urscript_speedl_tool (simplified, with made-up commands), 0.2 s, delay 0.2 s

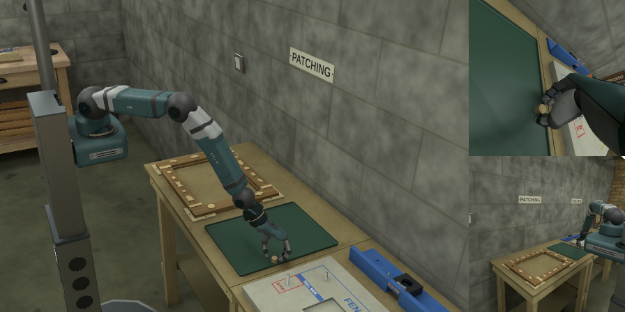R 141 1044 1295, -3 99 -13, 98 0 -22, 30, tips 15 25 124, 21 69 126, 4 69 125. Base. Camera 1073, 0 46 89, 100 0 0

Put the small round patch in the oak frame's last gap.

speedl(in_tool([0.000, 0.000, 0.000, 0.00, 0.00, 0.00]), a=5)
rq_move(193)
set_thumb([0.000, 0.025, 0.000])
set_index([0.000, -0.030, 0.000])
set_middle([0.000, -0.025, 0.000])
set_base([0.000, 0.000, 0.00])
